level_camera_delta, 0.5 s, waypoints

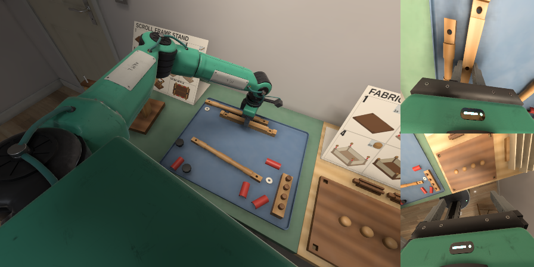R 499 264 61, 0 100 0, 80 0 -60, 110. L 213 627 538, 0 100 0, -47 0 -88, 24. Base. Head 37 53. Camera 651, 0 80 60, 100 0 0

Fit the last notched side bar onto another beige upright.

R500500500 L499468500500502500477 B500500500 E499500
